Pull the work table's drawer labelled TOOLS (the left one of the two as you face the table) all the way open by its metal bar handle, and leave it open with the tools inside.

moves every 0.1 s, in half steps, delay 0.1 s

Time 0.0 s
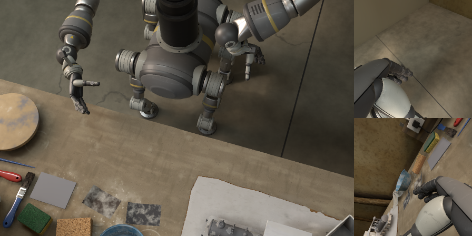C564 R407881464584483448455534417081t513490603i518589604m503590605r489590602l476588586e400883583 L543866478517587453445469422081t513510603i518411604m503411605r489410602l476412586e586791503

hold
L499502502
L498510506502494507500
L492522510505486517500
L486534516508476526500
L477544522511466536500e523540532
L466552524513458545500
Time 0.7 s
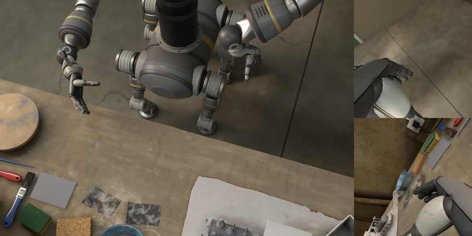C564 R407881464584483448455534417081t513490603i518589604m503590605r489590602l476588586e400883583 L541870480513589457454467418081t513510603i518411604m503411605r489410602l476412586e589795506

L453556524515450554500
L442556520514442560500e525582560
L430552511516434563500e521596567
L422544499517430566500
L417536487516426567500
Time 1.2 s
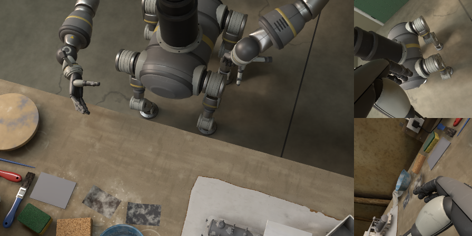C564 R407881464584483448456534417081t513490603i518589604m503590605r489590602l476588586e400883583 L526886486482593468521472406081t513510603i518411604m503411605r489410602l476412586e595813520

L421532478517426564500e490600564
L429526468519426560500e480592556
L439522463521430554500e474588554
L450522463521436548500e469582551
L460522464519442541500e465572545
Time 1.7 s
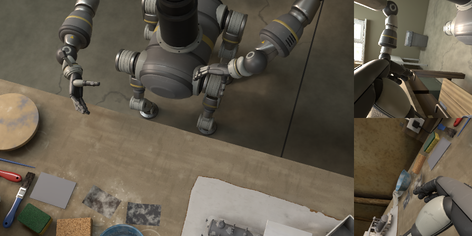C564 R407881464584483448456534417081t513490603i518589604m503590605r489590602l476588586e400883583 L505894479455580460581517444081t513510603i518411604m503411605r489410602l476412586e592840536

L468520470518452534500e466560537
L477518477516462527500e471546528
L485514482512472519500e479532518
L491508490507484511500e487518512
Le494508504
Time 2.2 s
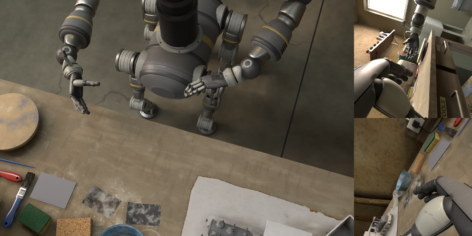C564 R407881464584483448455534417081t513490603i518589604m503590605r489590602l476588586e400883583 L497898471451573453587547483081t513510603i518411604m503411605r489410602l476412586e583854545

L500500500
hold
hold
L495504502504494501500t500499500i500501500m500501500r500502500l500501501
L490508503507488505500t500496501i500504501m500505500r500505500l500503502
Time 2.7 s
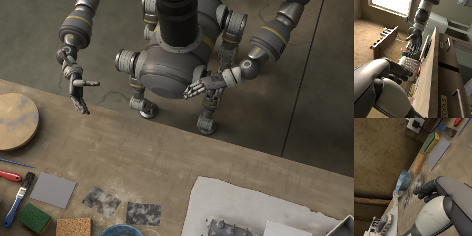C564 R407881464584483448455534417081t513490603i518589604m503590605r489590602l476588586e400883583 L497899470451573452586550488081t513510603i518411604m503411605r489410602l476412586e583855545

L486512503509484510500t500492501i500508501m500508500r500508500l500506503
L482516504513480511500t500490501i500510501m500510500r500510500l500508504
L477520505515474512500t500489500i500510500m500511500r500510500l500508504
L475522504516472514500t500489500i500510500m500511500r500511500l501507503
L477522505516472514500t500489500i500510500m500511500r500511500l501508502
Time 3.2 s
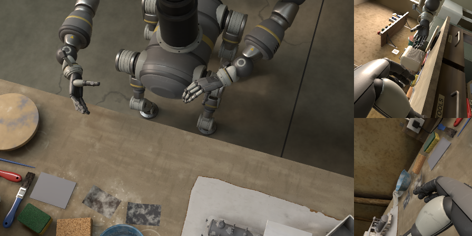C564 R407881464584483448455534417081t513490603i518589604m503590605r489590602l476588586e400883583 L492903471453574451582557508064t513499605i518423606m503422605r490422602l476421590e579860549

L478522503516472514500t500489500i500511500m500511500r500511500l500510501
L476522502516472514500t500489500i500511500m500511500r500511500l500511500
L476522502516472514500t500495500i500502500m500501500r500505500l500506499
L477524500517472512500t501482496i500508498m500504499r500505500l500505500
L477524498517472512500t500501500i500503500m500503500r500502500l499500500
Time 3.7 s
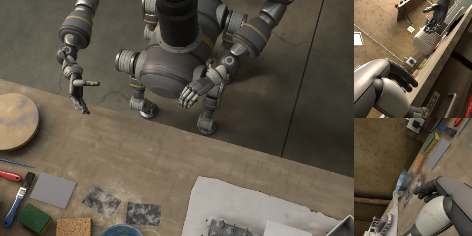C564 R407881464584483448455534417081t513490603i518589604m503590605r489590602l476588586e400883583 L486909472456575450567564537034t513484605i518437606m503437605r490438602l477435592e571867556

L478524496516472514500t500500501r500502500l500502500
L479524494516472514500t500493499i500504500m500503500
L479524493514472514500t500501500i501500500m500501500l500501500
L483526489514472514500i500499500l500501500
L487522489515474512500
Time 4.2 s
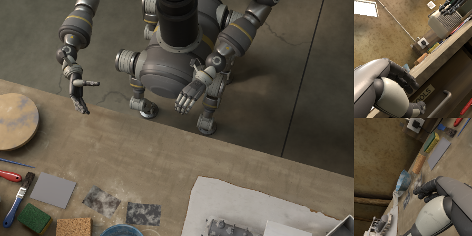C564 R407881464584483448455534417081t513490603i518589604m503590605r489590602l476588586e400883583 L481915470459577451547564560022t513476604i518442605m503440605r490440602l477438592e559875562

L490518488514478509500
L493514489508484507500
L496508492506490506500
L499504497
hold
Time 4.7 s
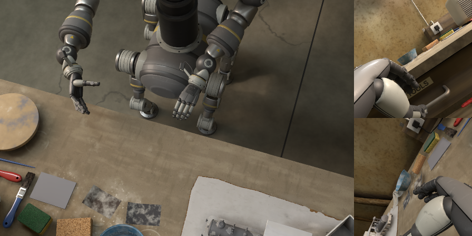C564 R407881464584483448455534417081t513490603i518589604m503590605r489590602l476588586e400883583 L478920467461578451527560575028t513481604i518440605m503441605r490440602l477438592e549879565

hold
hold
L495512492
L492524482498498499500
L487530476
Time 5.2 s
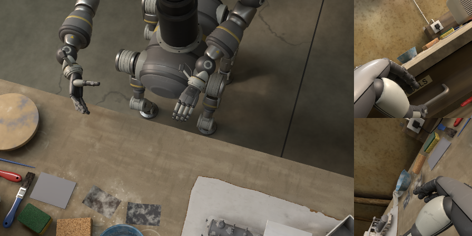C564 R407881464584483448455534417081t513490603i518589604m503590605r489590602l476588586e400883583 L477922466461578451526560576028t513481604i518440605m503441605r490440602l477438592e548880564

L488532474497500501500
L489532473
L489532473
L492528476
L494522481
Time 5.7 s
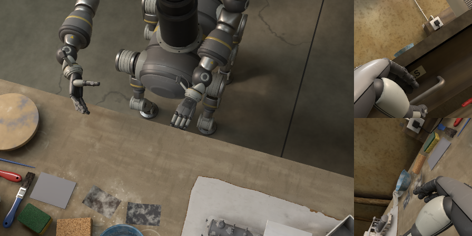C564 R407881464584483448455534417081t513490603i518589604m503590605r489590602l476588586e400883583 L474931459461577450526561575028t513481604i518440605m503441605r490440602l477438592e533884563

L494514487e468504495
L495510490t500499500i500502500m500502500r500502500l500502500e474502497
L496506494t500496500i500505500m500505500r500505500l500505500e486502497
L499506496r500505500l500505500e494502498
Lt500496500i500505500m500505500r500505500l500505500e496500499
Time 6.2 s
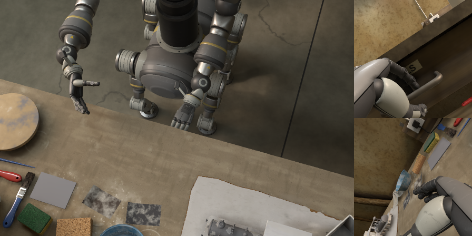C564 R407881464584483448455534417081t513490603i518589604m503590605r489590602l476588586e400883583 L473934456461577450526561575023t513479604i518444605m503444605r490443602l477441592e525886561

L501502498t500497500i500505500m500505500r500505500l500505500
L500502500t500497500i500505500m500505500r500505500l500505500
L499504497t500497500i500505500m500505500r500505500l500505500
Lt500496500i500505500m500505500r500505500l500505500
Lt500496500i500506500m500505500r500505500l500505500
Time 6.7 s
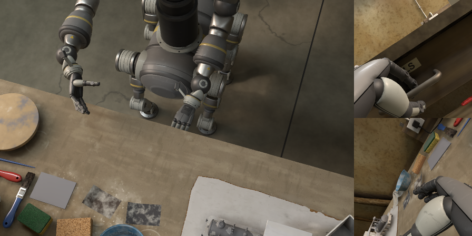C564 R407881464584483448455534417081t513490603i518589604m503590605r489590602l476588586e400883583 L473935455461577450526561575011t513474604i518451606m503451605r490451602l477449592e524886560

Lt500496500i500506500m500505500r500505500l500505500
Lt500496500i500504500m500505500r500505500l500505500
L501500503t499496500i500501499l501500500
L504502512t499496500l501499500
L509502527t500496500
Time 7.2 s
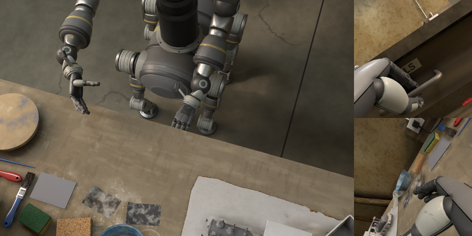C564 R407881464584483448455534417081t513490603i518589604m503590605r489590602l476588586e400883583 L473935455461577450526561575000t513468604i518453606m503458605r490457602l476453592e524886560

L517500547503500499500t500496500
L524500568505500498500t501496499i499508498m500503499r500503499l501504499
L532500588505498498500t502485493i499515494m500507496r501505498
L534500599505498498500t504474485i498523491m501511494r501507497l501506498
L537500605505498498500t505469478i498527487m501513492r502508496l501506498
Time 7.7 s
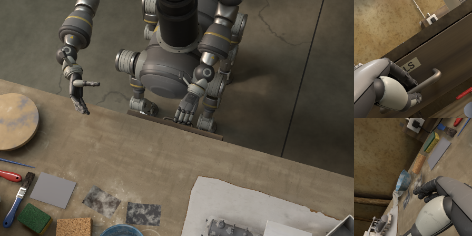C564 R407881464584483448456534417081t513490603i518589604m503590605r489590602l476588586e400883583 L478935470462579453527558577000t513461603i518451606m503457606r489456603l476449593e529883570

L539498605504500499500t505471480m501511494
L537498605506500500500r501505498
L537496603507498498500r500504498
L537496603505498498500t504472480l501505499e507446581
L537496605504498499500e516442574
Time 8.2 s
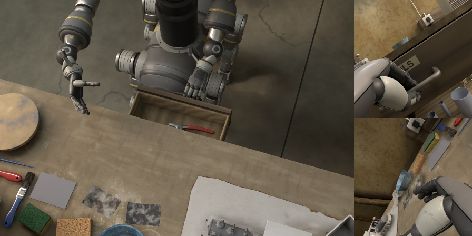C564 R407881464584483448456534417081t513490603i518589604m503590605r489590602l476588586e400883583 L486935495464583457528554580000t514460602i518452606m505459605r489459602l476451592e531873593

L539496605506498500500e516440567
L537496603507498498500e514440560
L536496596e513442553
L533496586504500499500e513446545
L527496573e508454537
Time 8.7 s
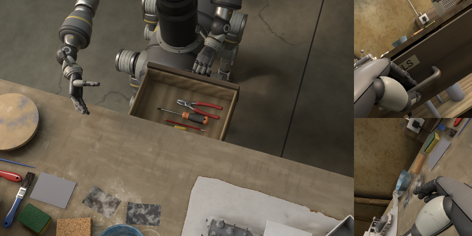C564 R407881464584483448456534417081t513490603i518589604m503590605r489590602l476588586e400883583 L495935520465585461529550582000t514460602i518453606m505460605r489459602l476451592e536859608

L523496559503498499500l502505498e498464529
L519496547e496470524
L516496540e504474518
L514496533e505478515
L511496527e500482513
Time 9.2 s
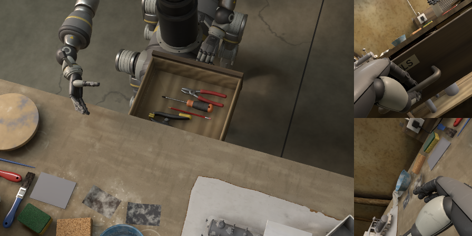C564 R407881464584483448455534417081t513490603i518589604m503590605r489590602l476588586e400883583 L498935531465586463529548583000t514460602i518453606m505460605r489459601l476451592e538851614

L510496520e498486510
Lt504471480m500510494l501503499e497488509
hold
hold
L505496508t503478486i499519492m501507496r501503499l501503499
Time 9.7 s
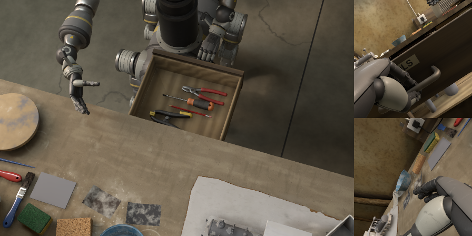C564 R407881464584483448455534417081t513490603i518589604m503590605r489590602l476588586e400883583 L499935532465586462529548583000t513459602i518452606m503460604r489459602l476450592e538850614

L503496503t501492496i500507498m501503499r500501500l500501500
Lt501500500i501500500m501499500r500499500l500499500
L505494504t501500500i501499500m501499500
Lt500501500m500499500r500499500l500499500
L502494505i500500499m500499499r500499500l500499500
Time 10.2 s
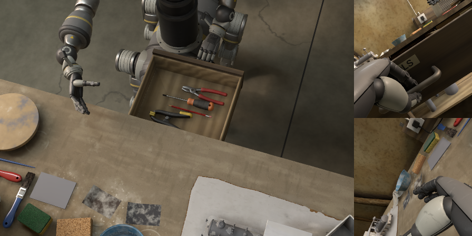C564 R407881464584483448455534417081t513490603i518589604m503590605r489590602l476588586e400883583 L499935532465586463529548583000t514462602i518450607m503458605r489457602l476449592e538850614

L502492505t500502499i500498499m500497499r500497500l500497500
L502492505t499508500i500495499m501491499r499489501l500497499
L505484510t499515501i500492499m501487499r501487499l501493499
L508476513497500501500t499509502i500498499m501493500r501494499l501498500
L514466520t500507502i500498499m501495499r501497499l501497500
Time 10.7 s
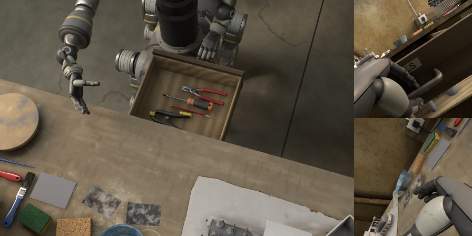C564 R407881464584483448455534417081t513490603i518589604m503590605r489590602l476588586e400883583 L499933534465586462528548583016t513473603i518443605m503445605r489445602l476443591e538848616

L523454523t500506501i500498500m500495500r500497500l500496500
L543442522497500501500t500508500i500494500m500494500r500494500l500492500
L565436519496500501500t500510500i500492501m499493501r500491500l500490500
L581442510496500501500t500511500i500490500m500492500r500490500l500489500
L587450500t500512500i500489500m500490500r500489500l500489500e535452504
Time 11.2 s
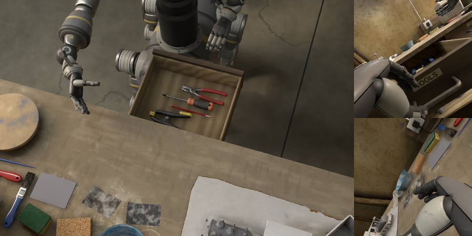C564 R407881464584483448455534417081t513490603i518589604m503590605r489590602l476588586e400883583 L511918539465585460528550582035t513484604i518437605m503437605r489437602l477433592e544834621

L581462493497500503500t500512500i500489500m500489500r500489500l500491499e498474510
L573472492t500512500i500489500m500489500r500489500l500492498e479492512
L558480493498498499500t500512500i500489500m500489500r500489500l500492497e485498507
L543486494498498499500t500511500i500489500m500489500r500490500l500492496e495498502
L522494497t500510499m500489500r500490500l500493496e498500499
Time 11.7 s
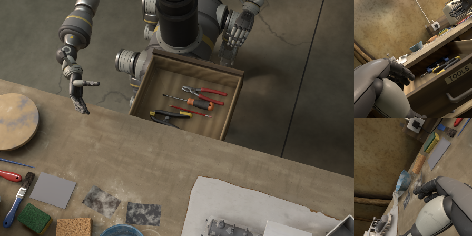C564 R407881464584483448455534417081t513490603i518589604m503590605r489590602l476588586e400883583 L531909538464583458527552581071t512503605i518419605m503420605r489420602l477418589e546827623

L507498498i500494499m500492500e498502499
Lr500495500l499496498
Ll499496498
hold
hold
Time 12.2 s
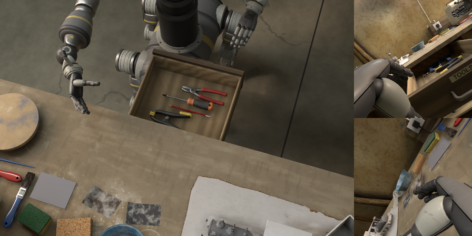C564 R407881464584483448455534417081t513490603i518589604m503590605r489590602l476588586e400883583 L533909537464583458527552581081t512510603i518412605m503410605r489410602l477413586e546827623

hold
hold
hold
hold
hold
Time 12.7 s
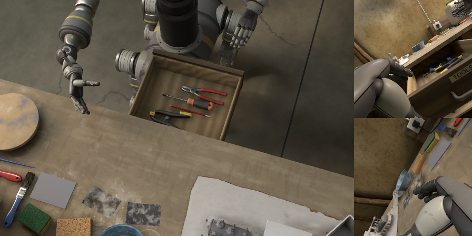C564 R407881464584483448455534417081t513490603i518589604m503590605r489590602l476588586e400883583 L533909537464583458527552581081t512510603i518412605m503410605r489410602l476412586e545827623

hold
hold
hold
hold
hold
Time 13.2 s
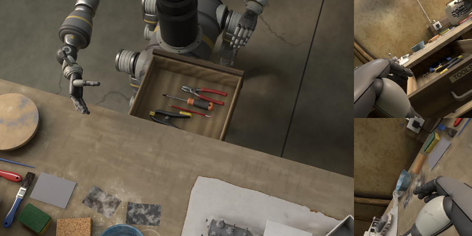C564 R407881464584483448455534417081t513490603i518589604m503590605r489590602l476588586e400883583 L533909537464583458527552581081t512510603i518412605m503410605r489410602l476412586e545827623

done
